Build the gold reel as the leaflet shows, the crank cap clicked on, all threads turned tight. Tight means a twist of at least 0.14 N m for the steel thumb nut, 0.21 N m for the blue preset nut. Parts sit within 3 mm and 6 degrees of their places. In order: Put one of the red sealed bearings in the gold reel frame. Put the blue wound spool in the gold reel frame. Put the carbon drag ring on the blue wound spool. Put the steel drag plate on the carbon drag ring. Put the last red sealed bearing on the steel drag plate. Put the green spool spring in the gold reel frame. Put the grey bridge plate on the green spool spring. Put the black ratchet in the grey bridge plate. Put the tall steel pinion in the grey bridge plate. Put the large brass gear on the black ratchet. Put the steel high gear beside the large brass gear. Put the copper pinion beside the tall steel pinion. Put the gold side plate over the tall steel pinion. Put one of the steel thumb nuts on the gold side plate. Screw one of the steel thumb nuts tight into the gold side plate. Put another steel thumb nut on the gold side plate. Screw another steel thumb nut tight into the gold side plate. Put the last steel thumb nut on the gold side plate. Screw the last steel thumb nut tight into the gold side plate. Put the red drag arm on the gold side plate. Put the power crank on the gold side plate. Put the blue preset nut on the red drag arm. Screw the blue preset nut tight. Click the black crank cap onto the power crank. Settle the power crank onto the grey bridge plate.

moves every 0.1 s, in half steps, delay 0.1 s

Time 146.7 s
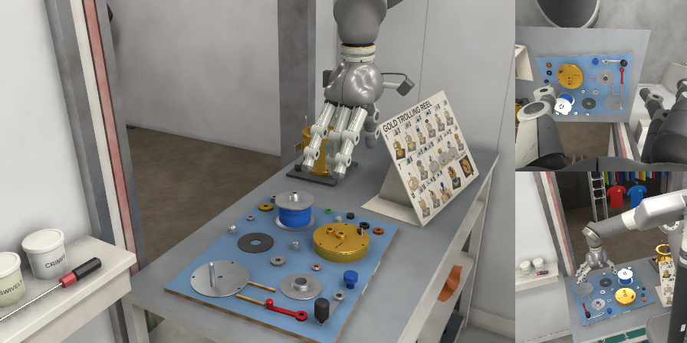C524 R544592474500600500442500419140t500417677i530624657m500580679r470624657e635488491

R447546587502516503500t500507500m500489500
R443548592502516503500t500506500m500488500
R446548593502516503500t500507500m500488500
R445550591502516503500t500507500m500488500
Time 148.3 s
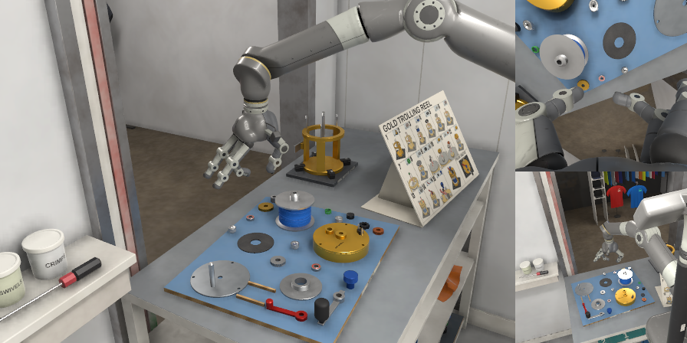C524 R495637551497600508411501455045t500460665i530624657m500528660r470624657e589539519

R477592532503506501500t500507497
R485590518t500500502m500499500
R492580510i500498502m500491497r500498502
R495556503500500504500t500502500i500501500m500500501r500501500
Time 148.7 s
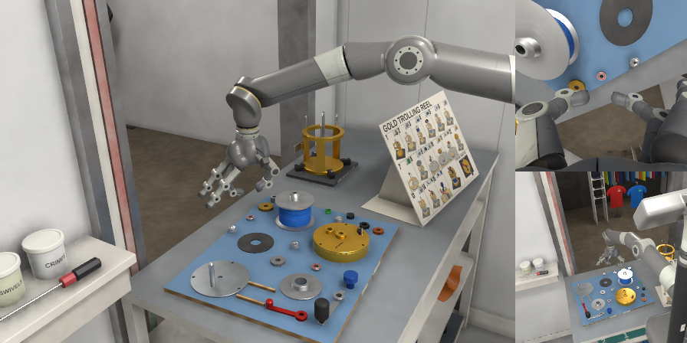C524 R491657559497600509409501459034t500469658i530624657m500526660r470624657e583561522

R497534499t500504499i500501500m500502501r500501500
R498514501501500502500
R500504500m500502500
hold
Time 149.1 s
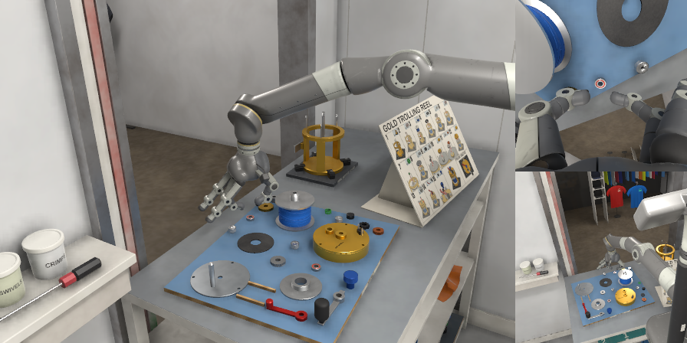C524 R490665559496599509409500459031t500471658i530625657m500525660r470625657e582567522

hold
hold
hold
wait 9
R500510500
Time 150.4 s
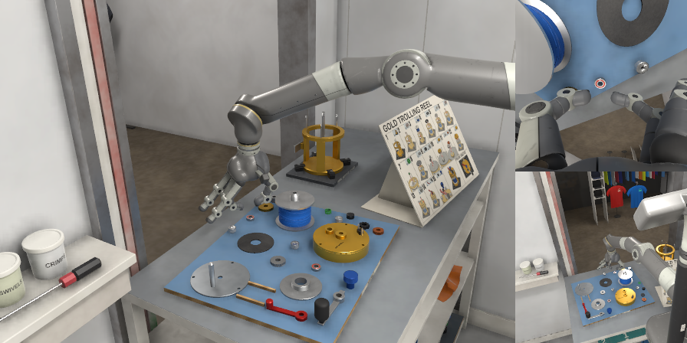C524 R490665559496599509409500459031t500471658i530624658m500526660r470624658e582567522

R500522500
R503534501
R501538502
R500532500
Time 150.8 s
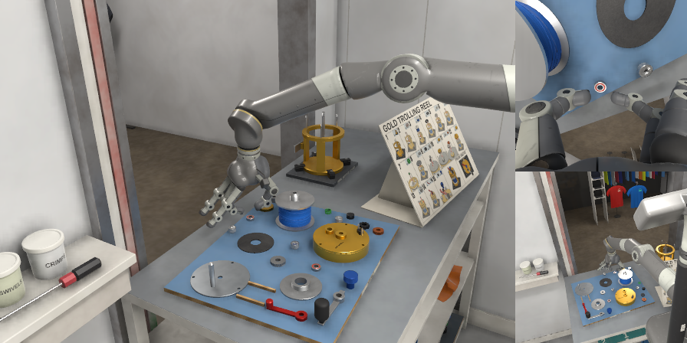C524 R490670559496599509409500459031t500471658i530624658m500526660r470624658e582570522

R500524500
R500510500
hold
R500500500
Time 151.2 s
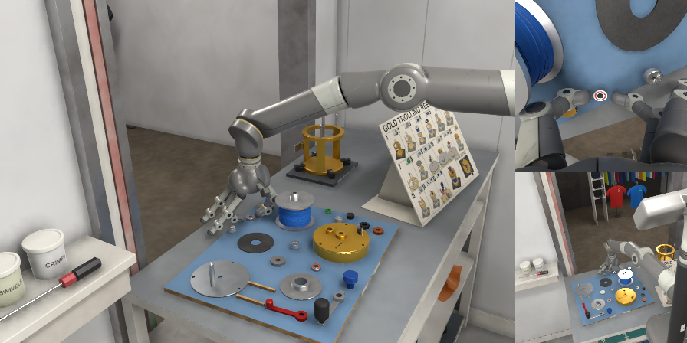C524 R490675559496599509409500459031t500471658i530624658m500526660r470624658e581574522

hold
hold
Rt500504500m500496500
Rt500505500m500495500
Rm500495500
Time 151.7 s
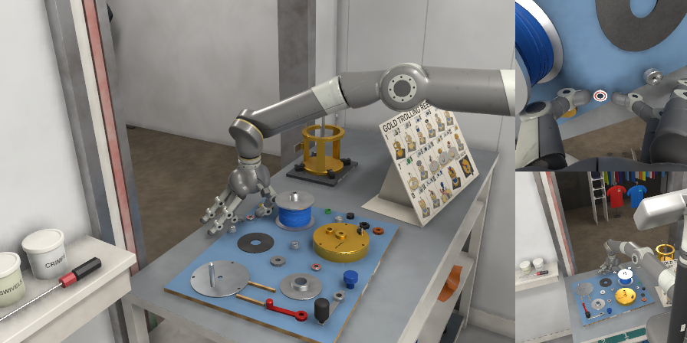C524 R490675559496599509409500459030t500472658i530624658m500525660r470624658e581574522

Rt500504500m500495500
Rm500495500
Rt500503500m500495500
Rt500499499m500499499
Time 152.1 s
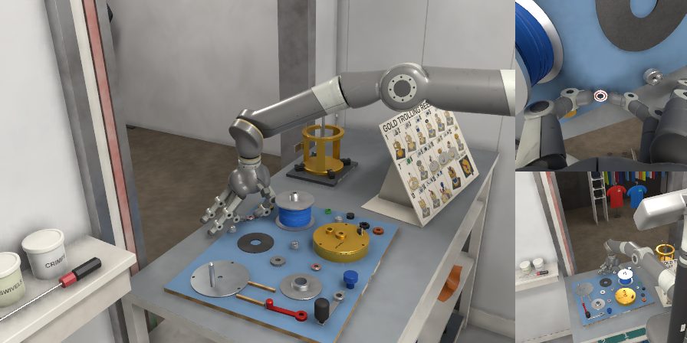C524 R490675559496599509409500459019t500477658i530624658m500519660r470624658e581574522

Rt500501498i500499500m500497498r500499500
Rt500502498i500496503m500496497r500496503
R500494500i500495504m500496498r500495504
R500486500t500503499i500497502m500496499r500497502
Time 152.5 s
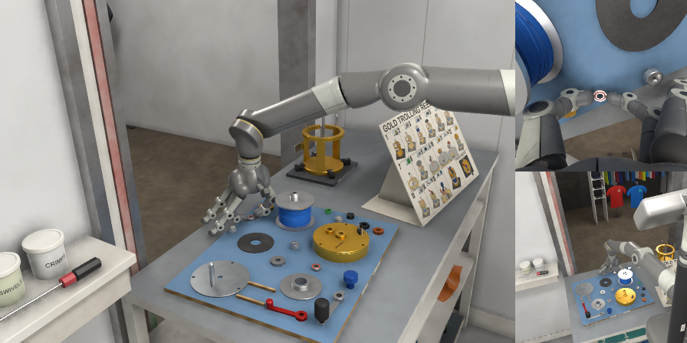C524 R490675559496599509409500459017t500477657i530619662m500518659r470619662e581574522

R501478502i500499500r500499500
R501472502t500503499i500501500m500496499r500501500
R500470500t500504499i500501499m500494498r500501499
R502476499i500499500m500493497r500499500
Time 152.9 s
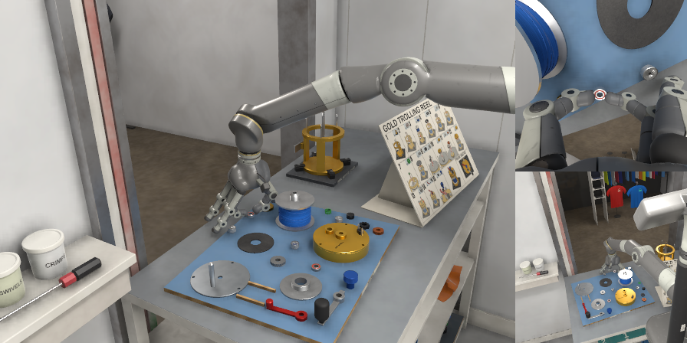C524 R490671559496599510409500459015t500478657i530611668m500516659r470611668e582570522

R500486500t500505498i500495503r500495503
Ri500492505r500492505
Ri500492505r500492505
Ri500493504r500493504
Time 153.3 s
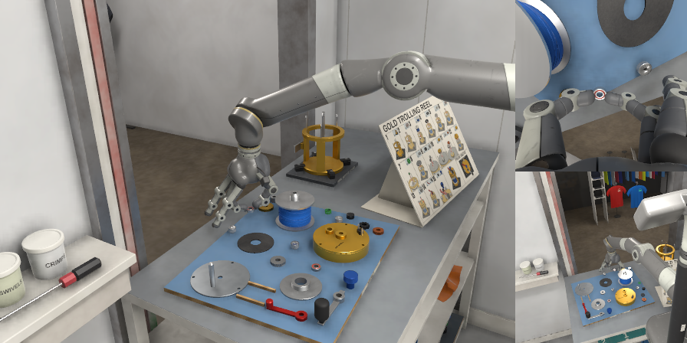C524 R490668559496599509409500459014t500478658i530608670m500516660r470608670e582568522

R503498501
R509494507i500496502r500496502
R518486515500502500500
R533470529i500496502r500496502
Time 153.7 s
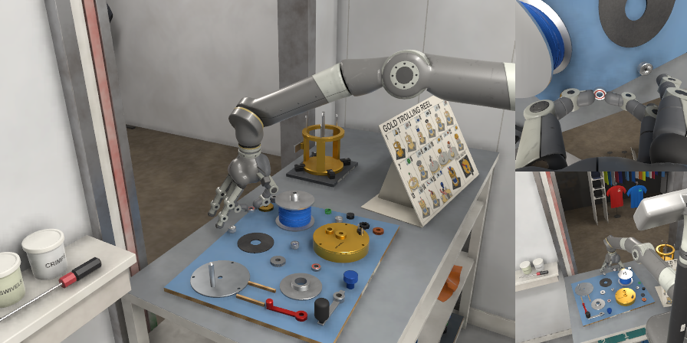C524 R491667560496599510409500459014t500478658i530601674m500516660r470601674e582566522

R551456542500502500500
R567444554500502500500
R576438562
R578434565499504498500e558424540
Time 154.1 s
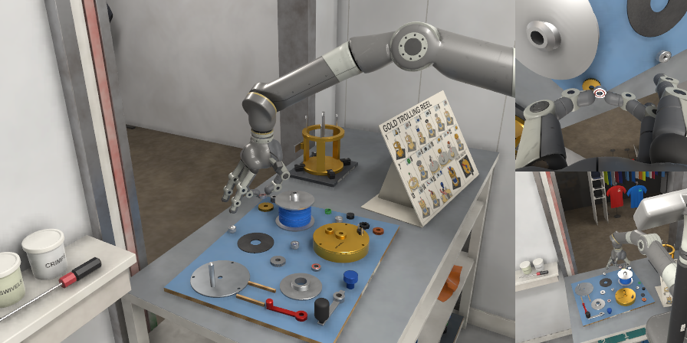C524 R501659569496599510408500460014t500478658i530598675m500516660r470598675e589551528

R577436568e557436538
R575438572499504498500
R572440574
R570442579499504498500
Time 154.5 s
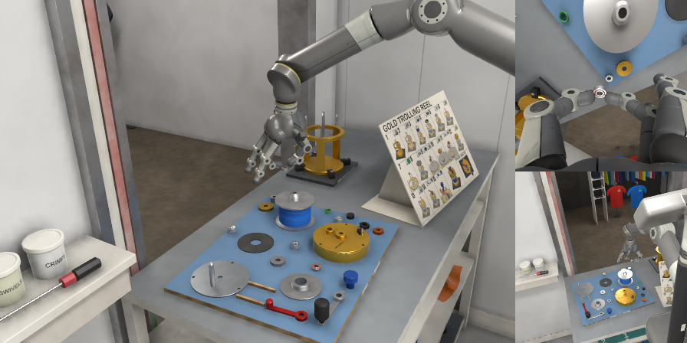C524 R518645584496599510407500462014t500478658i530597676m500516660r470597676e601535537

R566446584
R562450589500504500500
R558452594
R554456598499502498500
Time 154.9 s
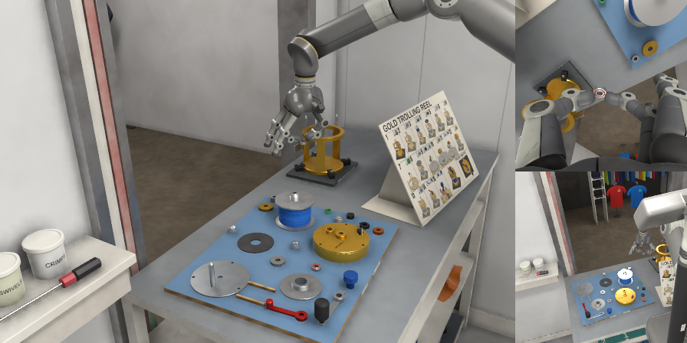C524 R532632603496599510406500465014t500478658i530597676m500516660r470597676e611529543

R548458601499504498500
R547462602
R545464599502504499500
R537470583
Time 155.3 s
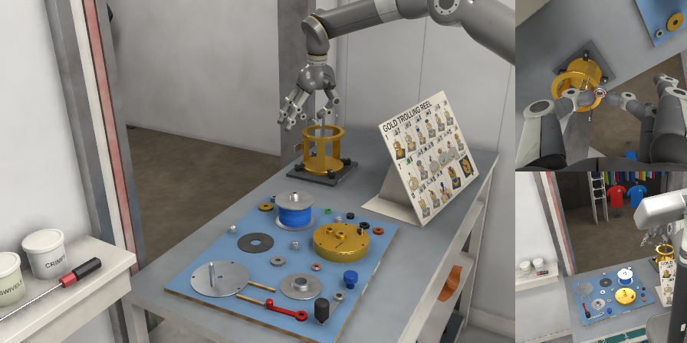C524 R543623625496600509406500467014t500478658i530597676m500516660r470597676e615536551

R526478564
R519486547500502500500
R512500532
R507512519
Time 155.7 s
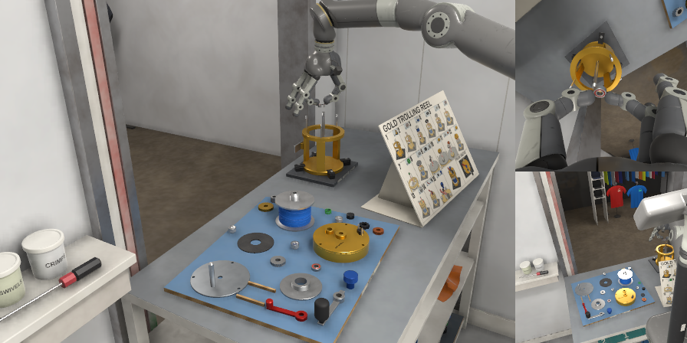C524 R549617640497600509405500468014t500478658i530597676m500516660r470597676e614550558

hold
hold
hold
hold
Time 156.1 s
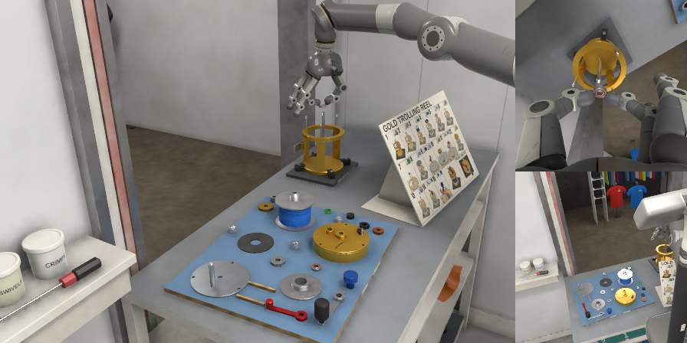C524 R550619643497600509405500469014t500478658i530597676m500516660r470597676e614556559

R502510499
R505516497
R504520500
R502522499
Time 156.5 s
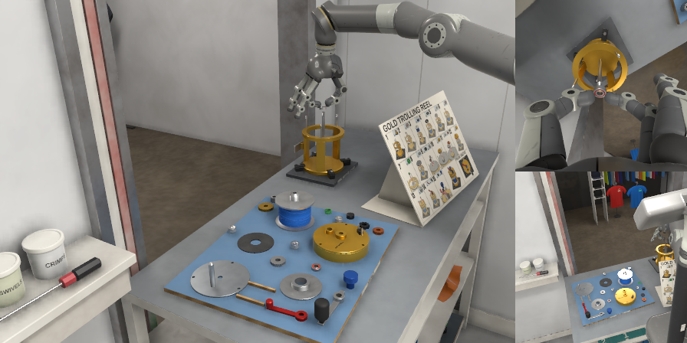C524 R551621642497600509405500469014t500478658i530597676m500516660r470597676e614553559

R500528500
R500528500
R500542500
R500556500
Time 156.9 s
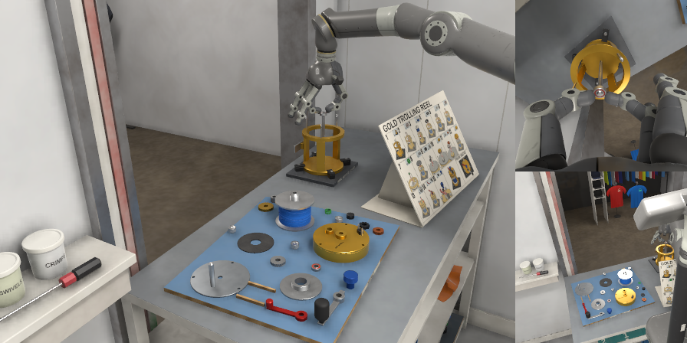C524 R551627642497600509405500469014t500478658i530597676m500516660r470597676e615553559

R500562500
R500556500503500501500
R500542500
R500526500
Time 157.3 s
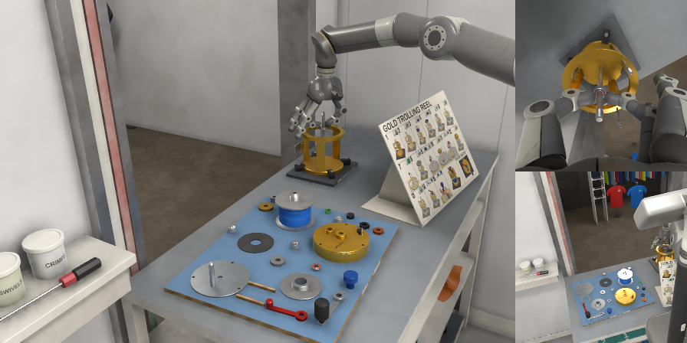C524 R551639642497599510405500469014t500478658i530597676m500516660r470597676e615556560

R500512500
hold
R500498500
hold
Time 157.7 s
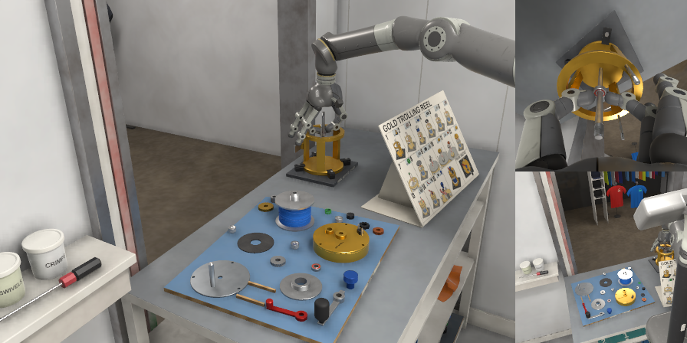C524 R551643642497599510405500469014t500478658i530597676m500516660r470597676e615557560

Rt500504499i500499500m500495498r500499500
Rt500501499m500498499
Rt500499500i500501500m500501500r500501500
Rt500497500i500501500m500502500r500501500
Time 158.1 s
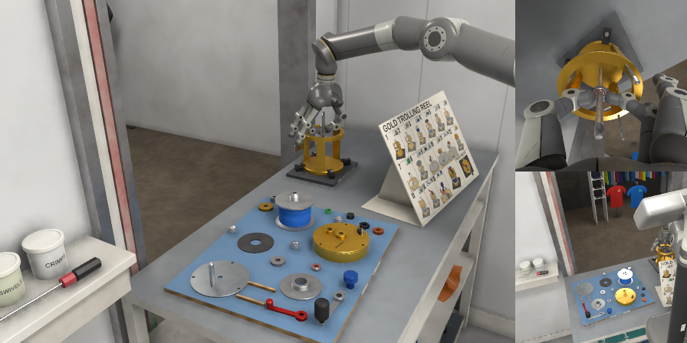C524 R551643642497599510405500469014t500478658i530596676m500516660r470596676e615557560

Rt500496500m500504500
Ri500512493m500506500r500512493
Ri500519488r500519488
Ri500520487r500520487
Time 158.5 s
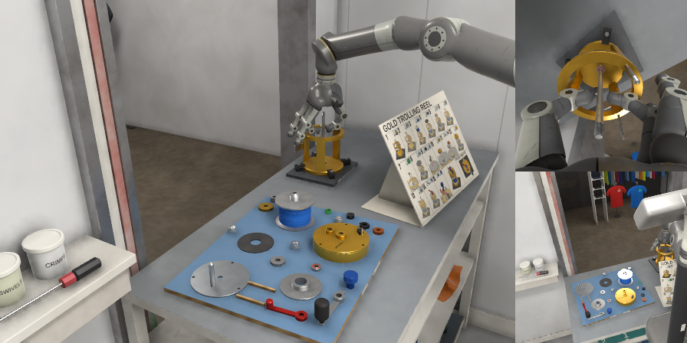C524 R551643643497599510405500469022t500475658i530604672m500521660r470604672e615557560

Ri500514489r500514489
Ri500509493r500509493
R500498500i500505496r500505496
R500486500t500501500
